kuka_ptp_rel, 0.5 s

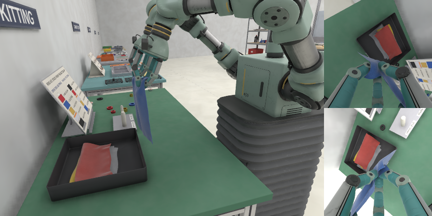R joints 136 14 -117 79 -91 89 31, 590 -66 329, 42 -1 -91, -91 1 -42, 1, tips 0 -8 148, 7 6 148, -7 6 148. L joints 137 17 -118 81 -90 87 29, 591 97 329, 42 0 -91, 91 -1 42, 0, tips 0 8 148, 6 -6 148, -5 -4 149. Torso joints 315. Base. Camera 654 713 481, -18 -91 -37, -98 22 -5

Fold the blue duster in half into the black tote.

R: PTP_REL {A1 -0.12, A2 -0.26, A3 -0.02, A4 -0.35, A5 0.03, A6 0.06, A7 -0.13}
R: GRIP(17.4)
L: PTP_REL {A1 -0.11, A2 0.13, A3 -0.04, A4 -0.09, A5 0.01, A6 -0.06, A7 -0.16}
L: GRIP(20.7)
SET_base({forward 10.6, left 18.8, turn_left -0.06})
